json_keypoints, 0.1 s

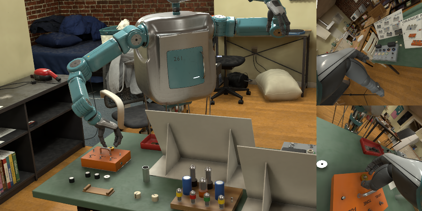R 299 -475 75, 0 0 -100, 3 100 0, 31, tips 15 24 125, 24 70 126, 6 70 126. L 415 315 492, 0 0 -100, -100 0 0, 96, tips 15 12 123, 21 -106 124, 4 -106 125. Base. Camera 1996 -953 807, -88 37 -31, 41 91 -6
{"right": {"points": [299.2, -475.1, 194.8, 298.5, -500.8, 74.8, 300.0, -449.8, 74.7], "thumb": [15.1, 24.0, 124.5], "index": [24.0, 70.3, 125.8], "middle": [6.3, 69.7, 125.7]}, "left": {"points": [415.2, 314.9, 611.8, 357.1, 314.9, 491.8, 473.1, 314.9, 491.8], "thumb": [15.2, 12.0, 123.1], "index": [21.2, -105.7, 124.2], "middle": [4.1, -106.2, 125.3]}, "base": [0.0, 0.0, 0.000]}

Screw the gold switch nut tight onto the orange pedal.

{"right": {"points": [300.9, -473.8, 194.7, 310.2, -497.8, 74.8, 289.9, -450.8, 74.7], "thumb": [15.2, 23.9, 124.5], "index": [23.9, 70.9, 125.7], "middle": [6.3, 69.8, 125.7]}, "left": {"points": [414.9, 315.4, 611.7, 356.9, 315.3, 491.8, 472.9, 315.3, 491.7]}, "base": [0.1, 0.0, 0.000]}
